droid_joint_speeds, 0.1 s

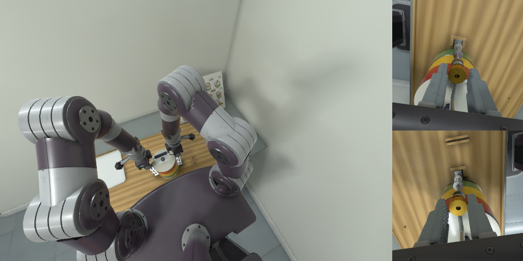R joints -25 15 36 117 0 12 -64, 315 -70 199, 1 0 -100, -100 2 -1, 30. L joints -20 22 24 124 1 9 -73, 320 96 200, -1 0 -100, 100 -3 -1, 30. Torso joints 831. Base. Camera 4 -31 892, 47 -24 -85, -45 -89 0

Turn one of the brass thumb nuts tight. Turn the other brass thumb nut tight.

[0.03, 0.00, -0.01, 0.00, 0.13, 0.01, -2.19, 0.68, -0.05, 0.00, 0.00, 0.00, -0.22, 0.00, 2.25, 0.68, 0.000, 0.000, 0.000, 0.00]
